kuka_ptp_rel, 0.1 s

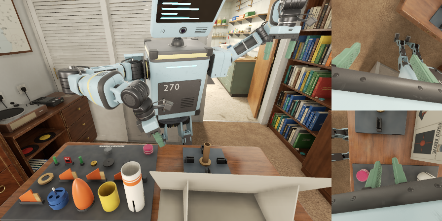R joints 108 52 -96 106 -75 71 -37, 454 -195 160, 2 34 -94, 100 -2 1, 24. L joints 3 118 42 106 -53 109 -145, 316 392 421, 0 0 -100, 0 -100 0, 110. Torso joints 500. Base. Camera 910 -275 521, -87 20 -45, 23 97 -2

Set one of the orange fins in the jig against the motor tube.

R: PTP_REL {A1 0.12, A2 2.47, A3 -0.14, A4 -0.33, A5 -0.77, A6 1.99, A7 -1.59}
L: PTP_REL {A1 -0.05, A2 0.02, A3 -0.01, A4 -0.09, A5 -0.04, A6 -0.01, A7 -0.08}
